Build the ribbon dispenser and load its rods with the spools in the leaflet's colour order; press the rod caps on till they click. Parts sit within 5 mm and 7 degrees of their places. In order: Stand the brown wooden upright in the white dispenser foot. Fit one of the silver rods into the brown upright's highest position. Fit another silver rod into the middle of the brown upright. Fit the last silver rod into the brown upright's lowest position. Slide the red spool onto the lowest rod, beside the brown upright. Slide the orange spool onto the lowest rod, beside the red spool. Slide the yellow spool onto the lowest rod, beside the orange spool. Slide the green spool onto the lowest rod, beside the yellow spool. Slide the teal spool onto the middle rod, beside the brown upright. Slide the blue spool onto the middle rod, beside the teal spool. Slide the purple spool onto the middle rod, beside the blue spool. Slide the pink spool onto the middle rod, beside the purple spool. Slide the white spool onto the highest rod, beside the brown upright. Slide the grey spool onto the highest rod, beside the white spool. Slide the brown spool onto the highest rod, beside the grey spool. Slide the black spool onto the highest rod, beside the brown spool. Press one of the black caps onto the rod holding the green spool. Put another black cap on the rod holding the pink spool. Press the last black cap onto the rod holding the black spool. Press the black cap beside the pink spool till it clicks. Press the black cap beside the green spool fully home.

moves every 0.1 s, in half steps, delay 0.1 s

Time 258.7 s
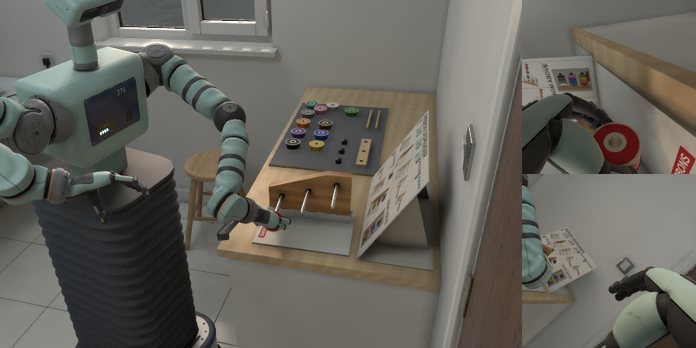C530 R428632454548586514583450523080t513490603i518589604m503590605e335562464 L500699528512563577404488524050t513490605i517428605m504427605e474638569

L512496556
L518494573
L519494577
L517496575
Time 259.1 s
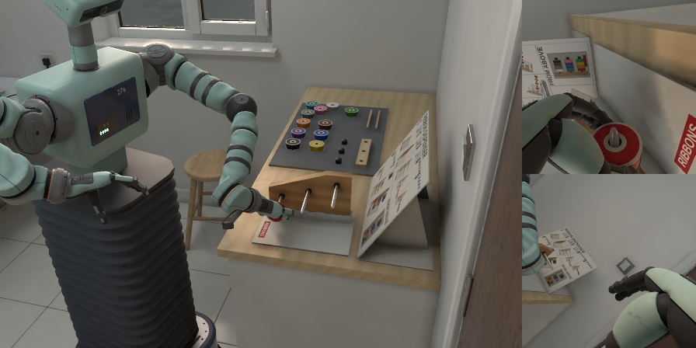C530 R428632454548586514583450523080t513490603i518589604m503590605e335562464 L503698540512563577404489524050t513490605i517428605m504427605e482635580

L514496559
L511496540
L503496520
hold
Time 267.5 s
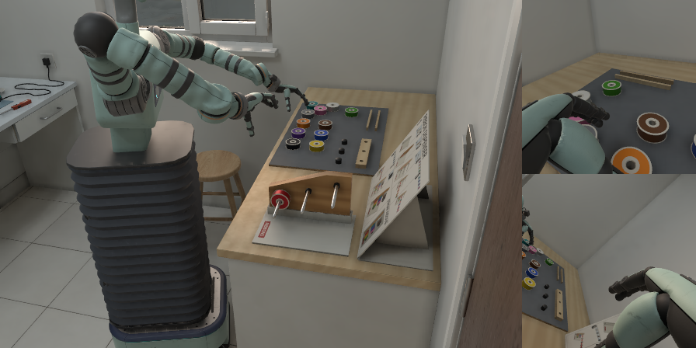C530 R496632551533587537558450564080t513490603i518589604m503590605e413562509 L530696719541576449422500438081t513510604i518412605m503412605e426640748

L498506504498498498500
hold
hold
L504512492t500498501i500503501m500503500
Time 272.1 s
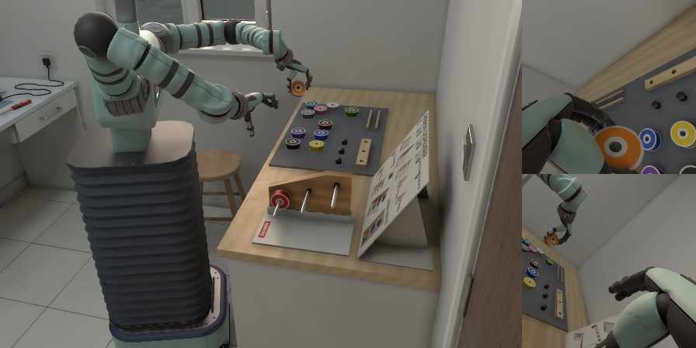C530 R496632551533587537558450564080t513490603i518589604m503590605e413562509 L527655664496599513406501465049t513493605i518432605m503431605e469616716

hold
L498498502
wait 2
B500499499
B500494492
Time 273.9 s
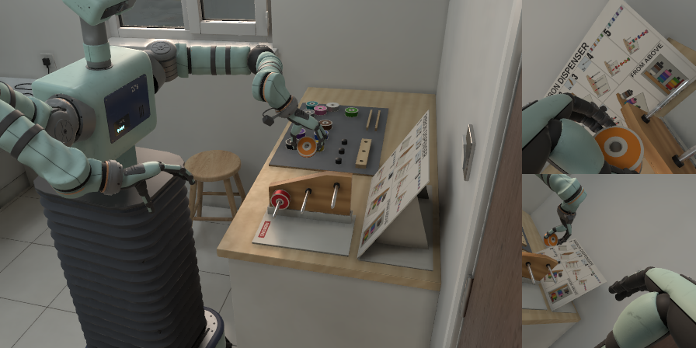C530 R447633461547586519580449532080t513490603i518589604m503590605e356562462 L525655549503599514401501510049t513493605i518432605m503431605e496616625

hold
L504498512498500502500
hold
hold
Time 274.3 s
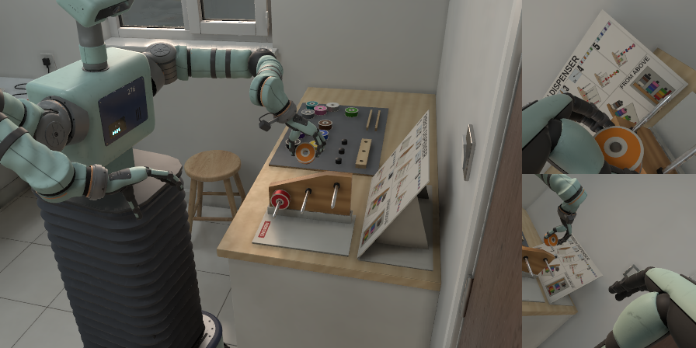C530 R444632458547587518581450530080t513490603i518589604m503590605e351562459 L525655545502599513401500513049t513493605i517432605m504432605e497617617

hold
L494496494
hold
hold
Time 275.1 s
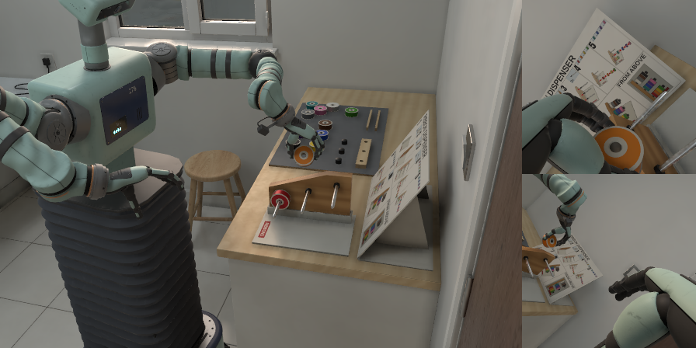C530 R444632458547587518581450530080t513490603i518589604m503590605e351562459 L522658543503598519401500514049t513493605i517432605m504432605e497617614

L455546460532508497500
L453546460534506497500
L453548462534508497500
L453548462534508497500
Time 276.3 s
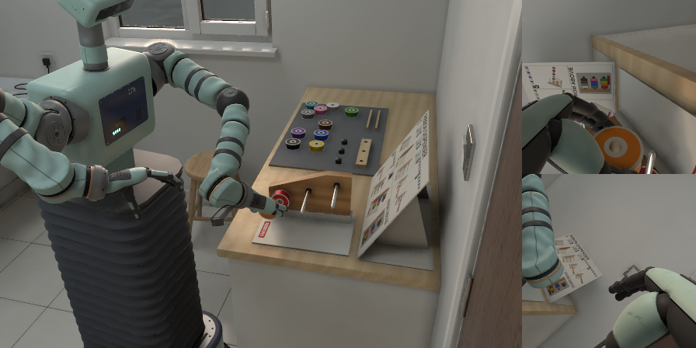C530 R444632458547586518581450530080t513490603i518589604m503590605e351562459 L498685522514566574404492526049t513493605i517432605m504432605e476627566

hold
L500528504500500500500
L502558506504498500500
L504562512
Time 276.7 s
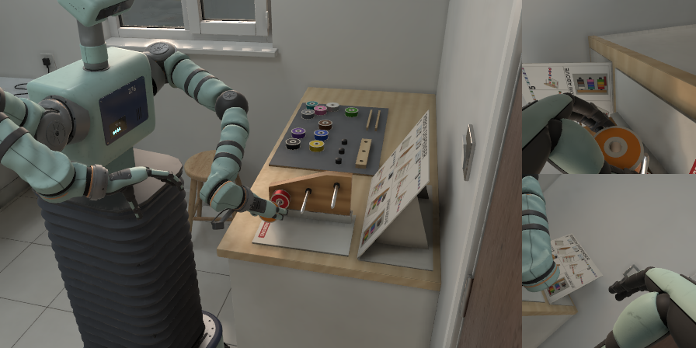C530 R444632458547587518581450530080t513490603i518589604m503590605e351562459 L498690522514565574404491526049t513493605i517432605m504432605e475629565

L505550522502500498500t499485499i500509499m501505499
L507528532502500500500
L509506538
L509498544
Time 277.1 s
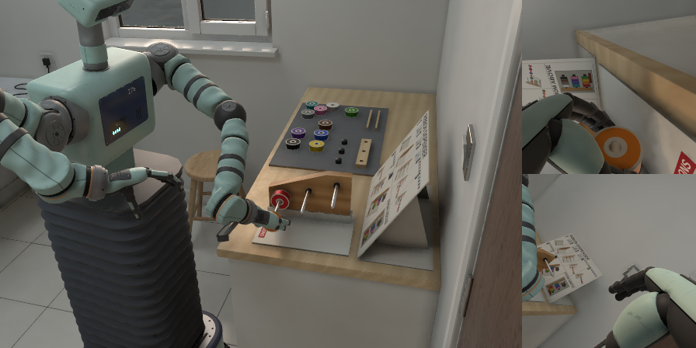C530 R444632458547586518581450530080t513490603i518589604m503590605e351562459 L500699527514564576404491525049t512493605i517432605m504431605e473636567

L510496552
L516494567
L519494575
L516496563
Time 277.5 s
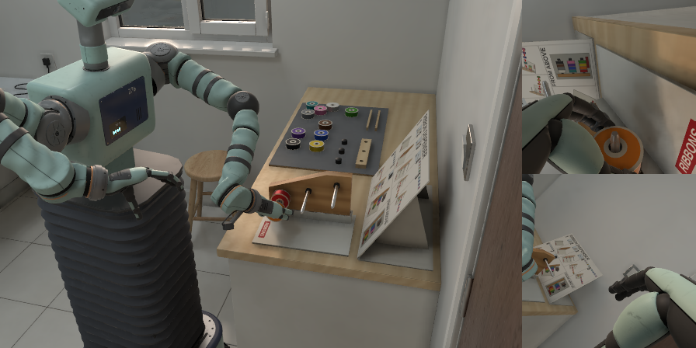C530 R444632458547586518581450530080t513490603i518589604m503590605e351562459 L503699539514564576404491525049t512493605i517432605m504431605e482634577

L511496544
L505496524
hold
Lt501485499m500505499
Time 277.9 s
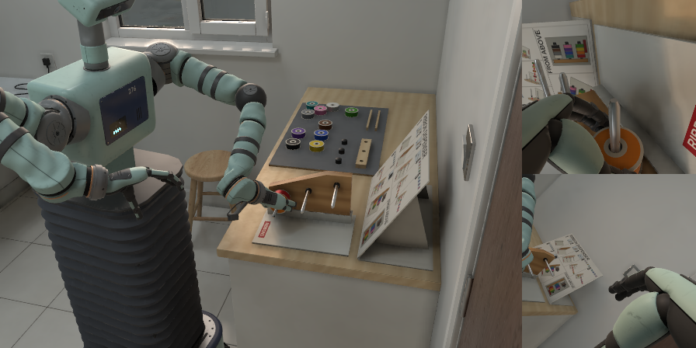C530 R444632458547586518581450530080t513490603i518589604m503590605e351562459 L505699547514564576404491525049t512493605i517432605m504431605e487631585

hold
Lt501489500i500507500m500504500
Lt500496500i500502500m500501500
Lt499500500i500499500m500499500
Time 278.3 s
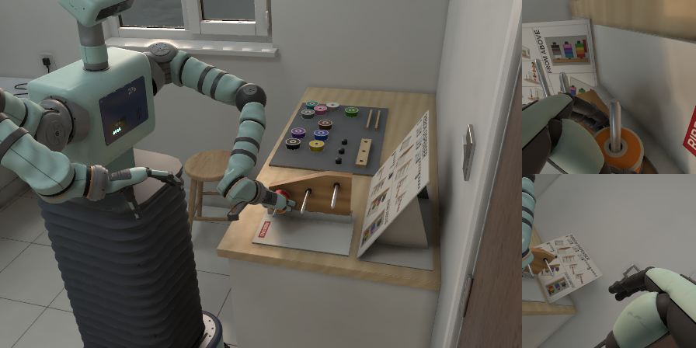C530 R444632458547587518581450530080t513490603i518589604m503590605e351562459 L505699547513564576404491525050t513494605i518431605m504431605e487631585

Lt499501500i500499500m500499500
Lt500502500i500498500m500498500
Lt500502500i500498500m500498500
Lt500506500i500493500m500493500
Li500493500m500493500
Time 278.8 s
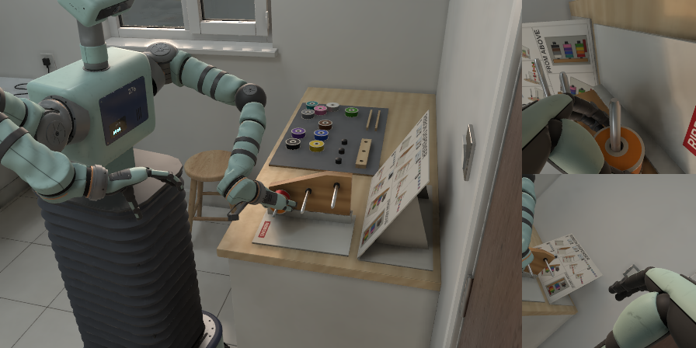C530 R444632458547587518581450530080t513490603i518589604m503590605e351562459 L505699547513564576404491525055t512496605i518429605m504429605e487631585

Lt500502500
hold
L498494500
L495480482
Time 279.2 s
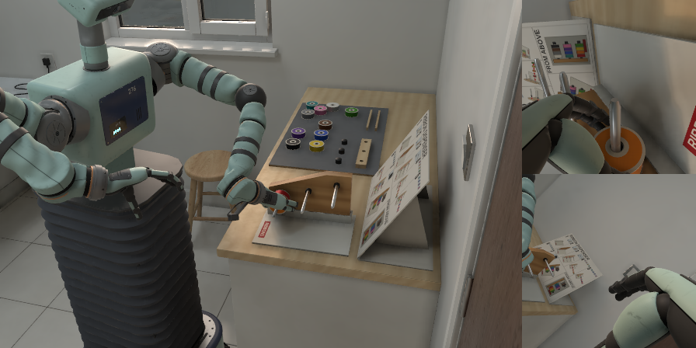C530 R444632458547587518581450530080t513490603i518589604m503590605e351562459 L505699547513564576404491525065t512500605i518422605m504422605e487631585

L491462466
L493448462
L499440472498500500500
L520432499490496500500e517460517
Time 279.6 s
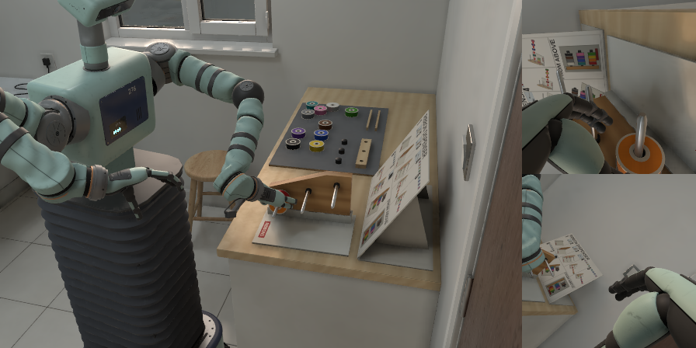C530 R444632458547586518581450530080t513490603i518589604m503590605e351562459 L504690540513564576404491525065t512500605i518422605m504422605e486627579

L543426525480492499500e534458553
L559426542476490499500
L564426550476488501500
L562426550474488501500
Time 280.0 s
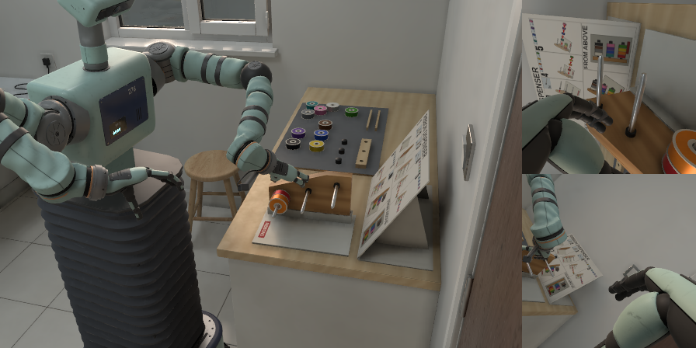C530 R444632458547586518581450530080t513490603i518589604m503590605e351562459 L512677544510573568402494521065t512500605i518422605m504422605e492617589

L562426548474488499500
L562426548474488499500
L562426550474488501500e507482574
L562428552474488501500
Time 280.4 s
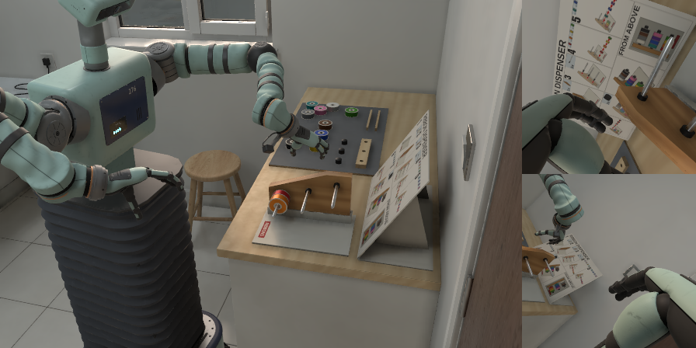C530 R444632458547586518581450530080t513490603i518589604m503590605e351562459 L528659555504587550401497512065t512500605i518422605m504422605e497609608

L564428552474488499500
L564428550474488499500
L560430548476488499500
L551440542478490499500
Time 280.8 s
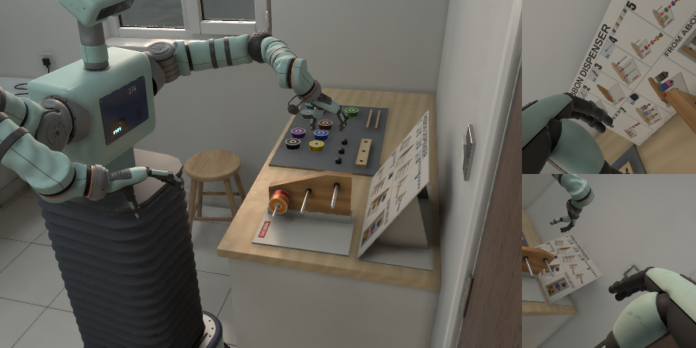C530 R444632458547586518581450530080t513490603i518589604m503590605e351562459 L542644565499595532400498503065t512500605i518422605m504422605e496605622

L539452533484494499500
L521472519492496500500
hold
hold
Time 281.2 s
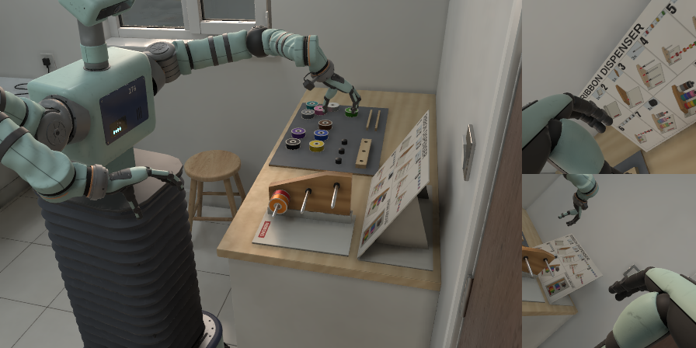C530 R444632458547587518581450530080t513490603i518589604m503590605e351562459 L550636570498598522400498499065t512500605i518422605m504422605e495602628

hold
hold
hold
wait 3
B500497504
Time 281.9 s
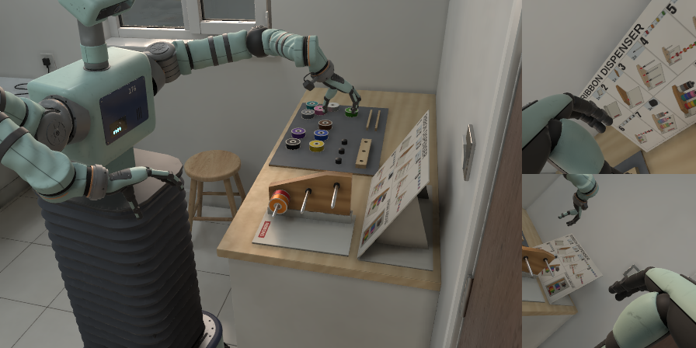C530 R444632458547587518581450530080t513490603i518589604m503590605e351562459 L550636570498597522400498499065t512500605i518422605m504422605e495602628

B501491515
L496496498 B503482531
B505473546
B507466557
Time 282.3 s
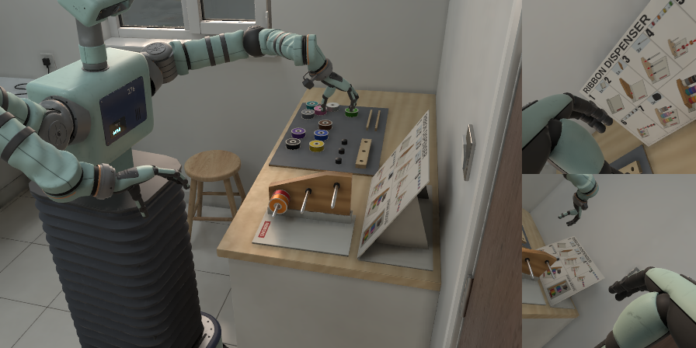C530 R447632458546587519580450533080t513490603i518589604m503590605e355562453 L549637574497598522400498496065t512500605i518422605m504422605e491602629

L496496492 B508461564
B508460567
B508462566
B507465560
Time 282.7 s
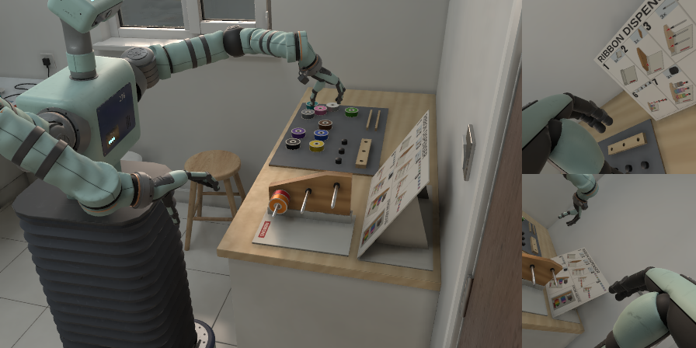C530 R463633454542587527573450547080t513490603i518589604m503590605e374562434 L542636586493597522403498478065t512500605i518422605m504422605e475602632

B505471549
B504479535
B502489519
hold
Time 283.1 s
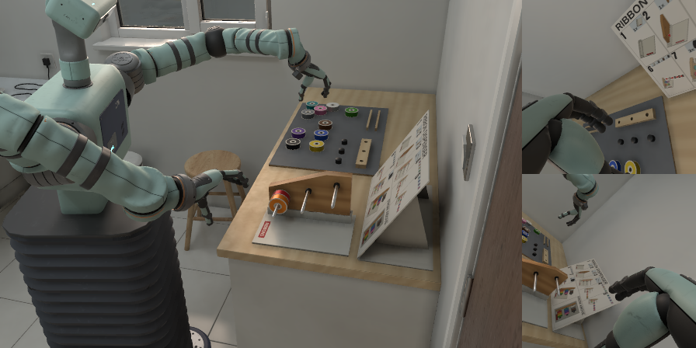C530 R479633455536586535563450559080t513490603i518589604m503590605e392562421 L533636599490597520408498461065t512500605i518422605m504422605e461602632

hold
hold
hold
hold
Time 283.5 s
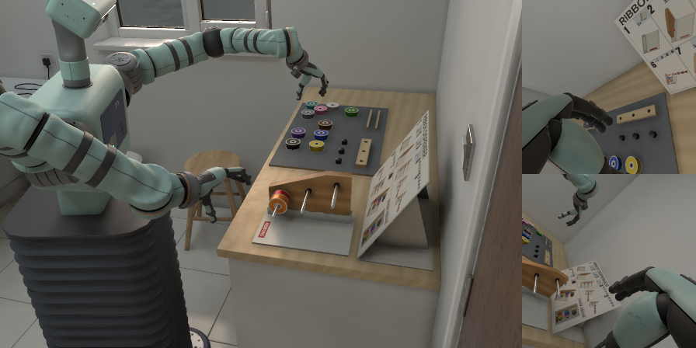C530 R479632456536587535563450560080t513490603i518589604m503590605e393562420 L532637601490597520408498460065t512500605i518422605m504422605e460602632

L499516518494494494500t500503500i500497500m500496500
L499536544488486488500t500509499i500491499m500491500
L498550562485480481500t501510499i500492500m500490500
L498556570483480479500i500493499
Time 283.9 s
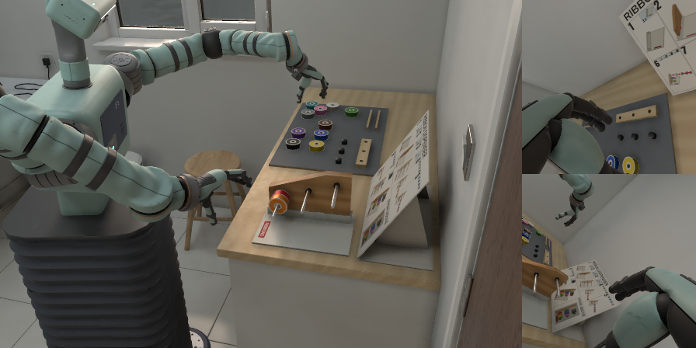C530 R480633455536586535563450559080t513490603i518589604m503590605e393562420 L533639603492598517410500457068t512501605i518420605m504420605e458605636

L498558568481480479500
L500558566481478479500
L500556564483478479500
L498556562483478479500
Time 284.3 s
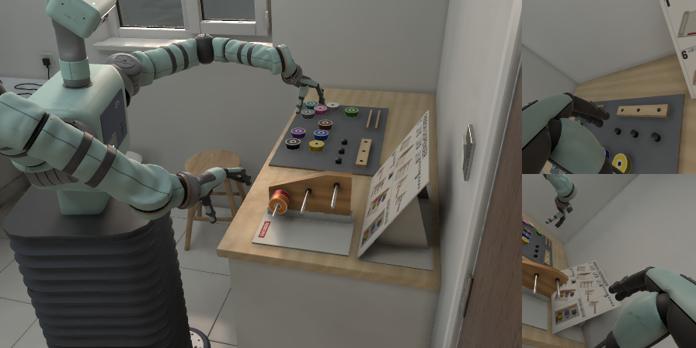C530 R479632456536587535563450560080t513490603i518589604m503590605e393562420 L533652617506600503418506443081t513510603i518412604m504412605e449612647

L498556562483478479500
L498556562483478479500
L498556562481478479500
L498556562481478477500
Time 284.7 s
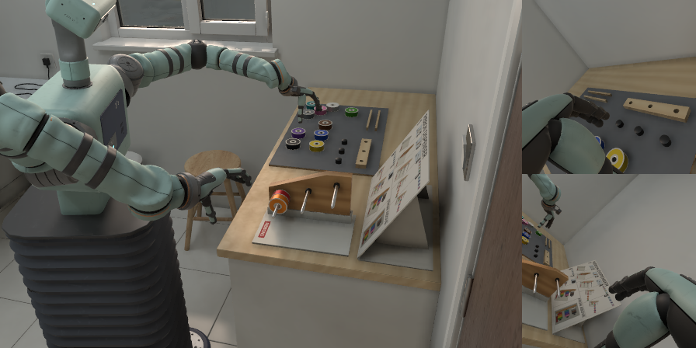C530 R479632456536587535563450560080t513490603i518589604m503590605e393562420 L534667632523597491432509427081t513510603i518412604m504412605e441618653

L498558562483478477500
L500558562483478479500
L500558562483478479500
L498558562483478479500e486534502
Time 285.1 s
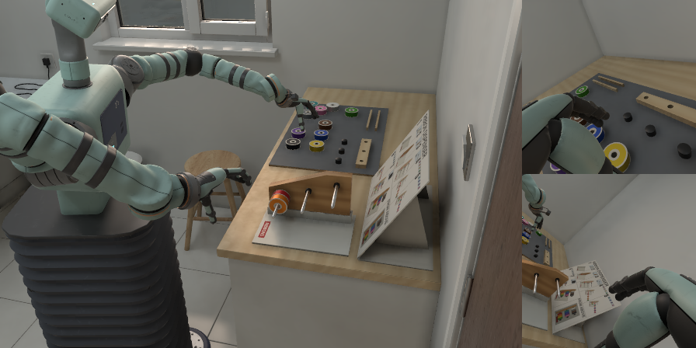C530 R479632456536587535563450560080t513490603i518589604m503590605e393562420 L535680646540590483447508416081t513510603i518412604m504412605e435625656

L498558562483478479500e490538498
L500558560483478479500e492544492
L500550554487480482500e496542488
L499538540490486486500
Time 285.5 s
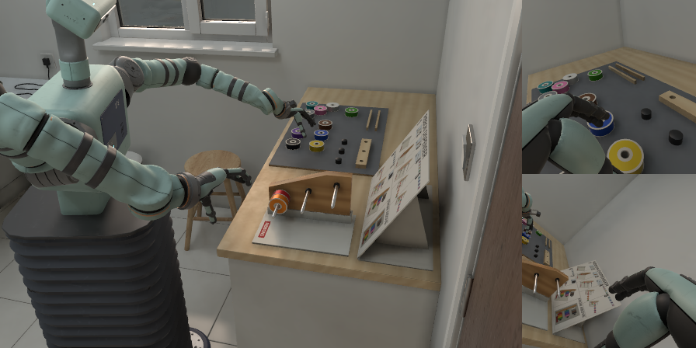C530 R479632456536587535563450560080t513490603i518589604m503590605e393562420 L535692658555581479460503408081t513510603i518412604m504412605e433634656

L497520520494492492500
L498504506
hold
hold
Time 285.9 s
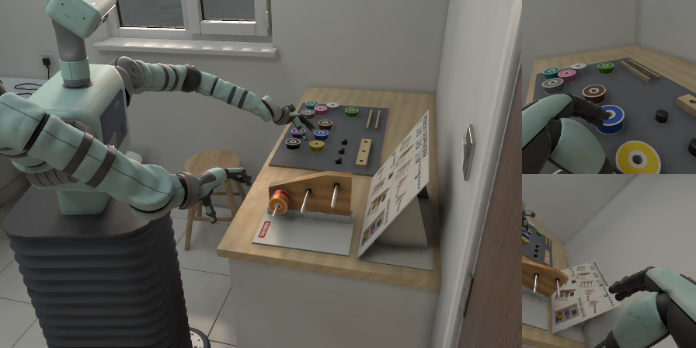C530 R479632456536587535563450560080t513490603i518589604m503590605e393562420 L536699665563575479469500405081t513510603i518412604m504412605e432638654

hold
hold
L508510496t500496501i500508501m500505500
L518526495
L520530495t499494501m500505500
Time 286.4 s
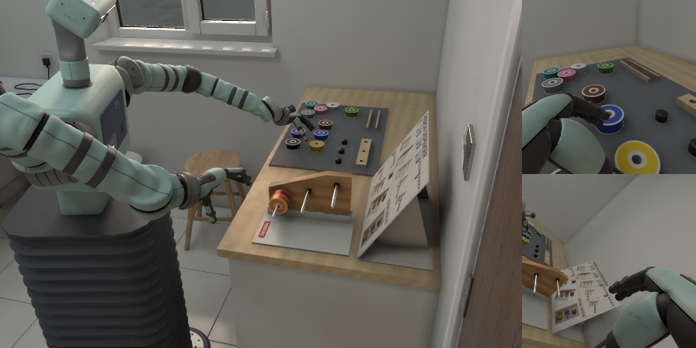C530 R479632456536587535563450560080t513490603i518589604m503590605e393562420 L536700665563575479469500405081t513510603i518412604m504412605e433639653

L520530493500500498500t499494500i500505500m500505500
L518530493i500505500m500505500
L516526495t500496500m500505500
L508514496t500495500i500505500m500505500
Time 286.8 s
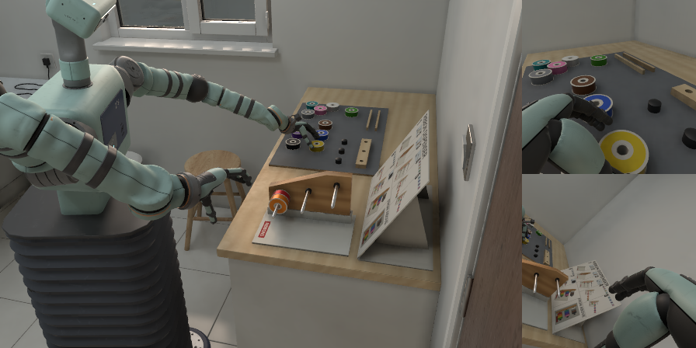C530 R480632456536587535563450560080t513490603i518589604m503590605e393562420 L541707664563574479468500405070t513502605i518421605m504419605e439645646

Lt500495500i500505500m500505500
Lt500495500m500505500
L498496500t500495500i500505500m500505500
Lt500495500i500505500m500505500
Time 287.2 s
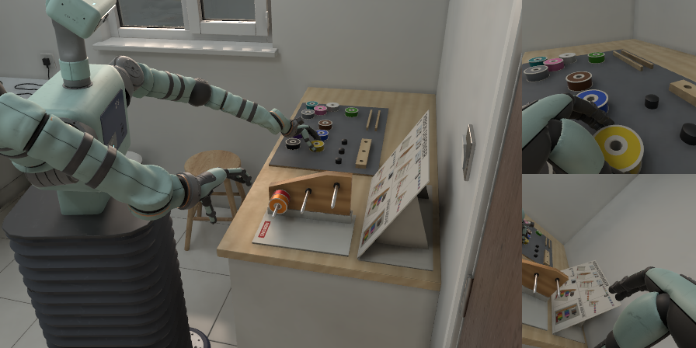C530 R479632456536587535563450560080t513490603i518589604m503590605e393562420 L543710663564574479469500405057t513497604i518428605m504425605e441647644

Lt500495500i500505500m500505500
Lt500501500i500499500m500505500
Lt500501500i500499500m500502500
Lt500494500i500503500
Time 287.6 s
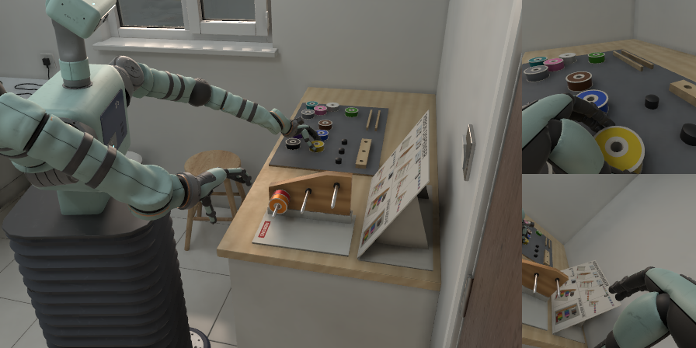C530 R479632456536587535563450560080t513490603i518589604m503590605e393562420 L543710663564574479469500405052t512495604i518430605m504431605e441647644

L498492498t501487500i500507500m500502500
L498472498t501483499i500510499m500503499
L496448494502500500500t501485499m500504499
L491438472508506504500m500505499e487462532
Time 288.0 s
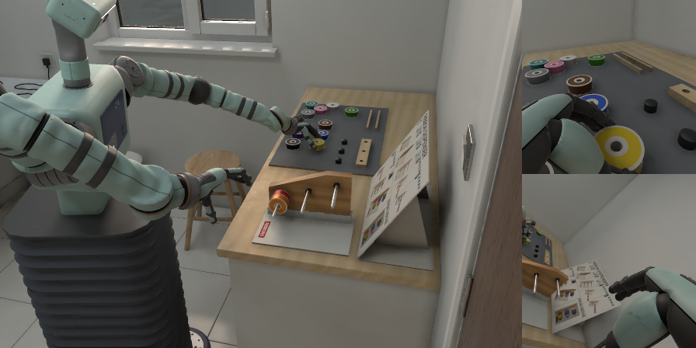C530 R479632456536587535563450560080t513490603i518589604m503590605e393562420 L543708663564574479469500405050t513493605i518431606m504430605e440646645

L488438450514512508500
L484440429520518513500
L483440417524522515500
L481442413524522515500
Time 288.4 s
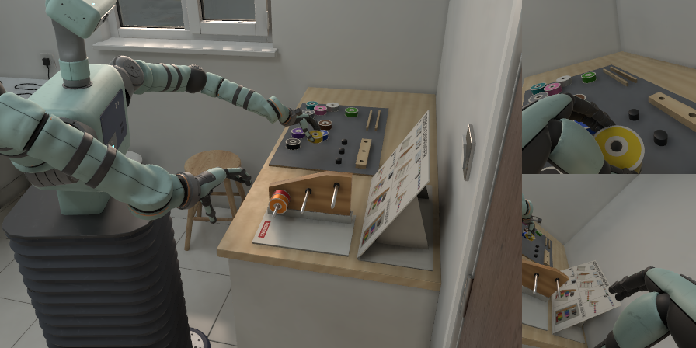C530 R479632456536587535563450560080t513490603i518589604m503590605e393562420 L540694651556581483459509409049t513493605i518431605m504431605e437638651

L481444411524522515500e512470502
L483444413526522515500e518470497
L483446413526522515500e522474491
L481444413524522515500
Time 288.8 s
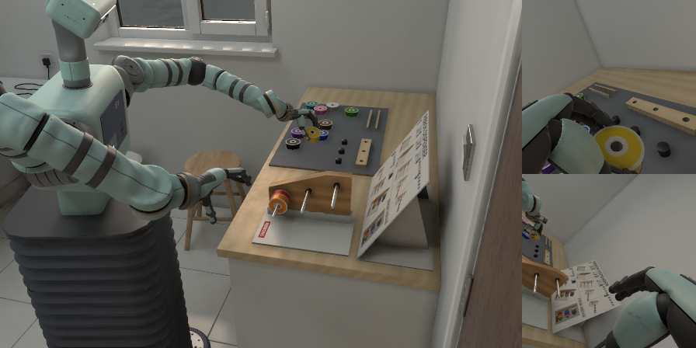C530 R479632456536587535563450560080t513490603i518589604m503590605e393562420 L536682632545589491444520420049t513493605i518431605m504431605e439631653

L481446413523522517500
L483446413523522517500
L483444413526522515500
L481444413526522515500
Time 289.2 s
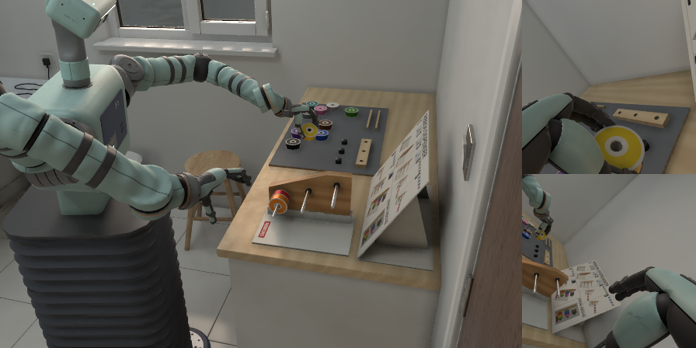C530 R479632456536587535563450560080t513490603i518589604m503590605e393562420 L532671614534594502429526434049t513493605i518431605m504431605e445627649

L481446413524522515500e543476461
L481446411524522515500
L479446411526522515500
L477456411526522515500
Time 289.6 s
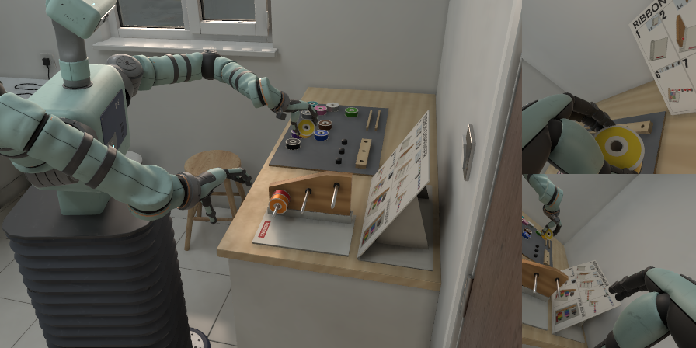C530 R479632456536587535563450560080t513490603i518589604m503590605e393562420 L528660595525596515417529453049t513493605i518431605m504431605e454623641

L475470411526522515500
L471490413526520515500
L467508415524520515500
L465524417524520515500
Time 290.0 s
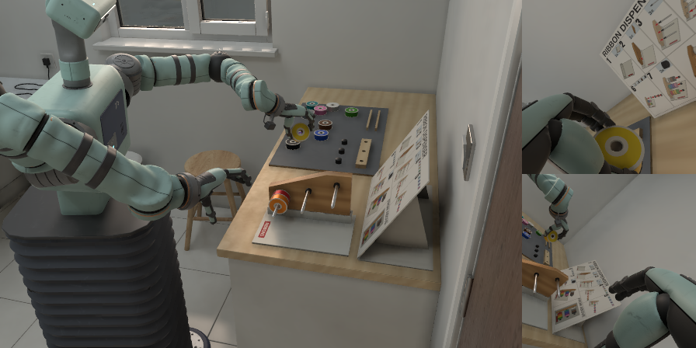C530 R479632456536587535563450560080t513490603i518589604m503590605e393562420 L523655578518594529408527470049t513493605i518431605m504431605e463621627

L461536419526520515500
L461544419526520513500
L461544419526520513500
L459544421526520513500
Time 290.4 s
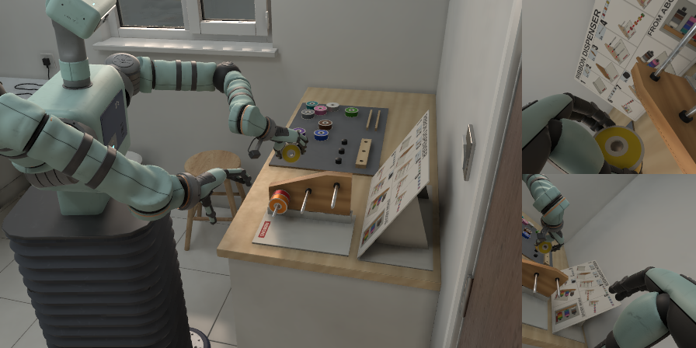C530 R479632455536587535563450560080t513490603i518589604m503590605e393562420 L514664557514588546402519492049t513493605i518431605m504431605e469624611

L459544421524522513500
L461544421524522513500
L459544421526520513500
L457546420524520515500e489508404
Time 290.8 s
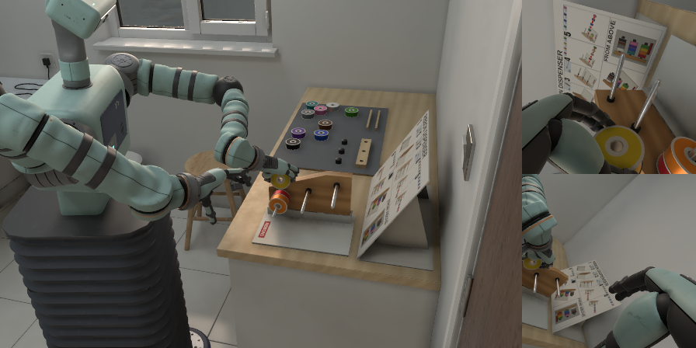C530 R479632455536587535563450560080t513490603i518589604m503590605e393562420 L506675540514578561401509511049t513493605i518431605m504431605e471628592

L459544423524520513500e483504405
L466536433520518511500e477514419
L474528449514514508500
L483514473506508504500
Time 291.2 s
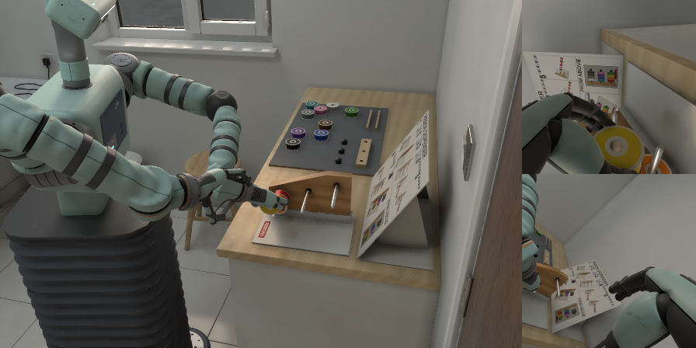C530 R479632455536586535563450560080t513490603i518589604m503590605e393562420 L499684523516568572403496524049t513493605i518431605m504431605e467631571

hold
hold
hold
hold
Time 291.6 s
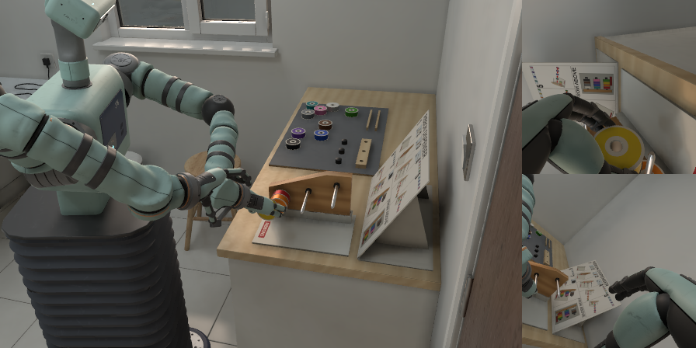C530 R479632456536587535563450560080t513490603i518589604m503590605e393562420 L497685521516567573404495526049t513493605i518431605m504431605e465632567

hold
L498496502
L498496504
hold
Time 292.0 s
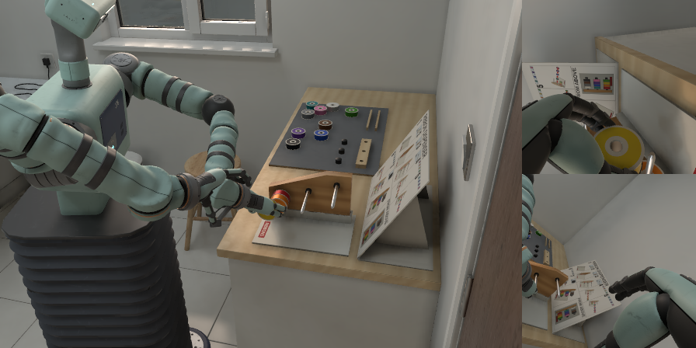C530 R479632455536586535563450560080t513490603i518589604m503590605e393562420 L497685521517567573404495527049t513493605i518431605m504431605e465632567

hold
hold
L498496502
L500510502502500500500
L500536504504500500500
